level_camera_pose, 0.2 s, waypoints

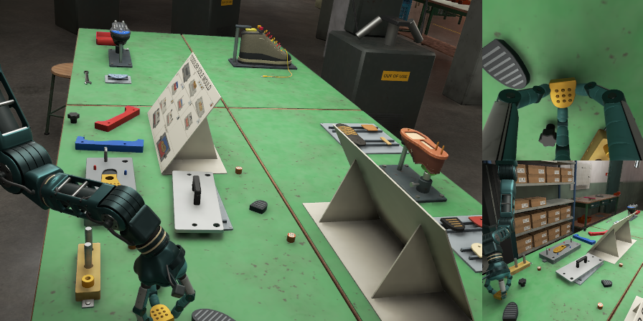R -82 712 736, 3 100 -2, -100 3 2, 40, tips 0 -30 152, 27 15 152, -21 12 150. Base. Camera 746, 5 44 90, 99 -11 0
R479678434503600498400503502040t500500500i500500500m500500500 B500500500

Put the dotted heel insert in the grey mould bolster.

R480674440513599494401513498026t500515495i482487491m512493494
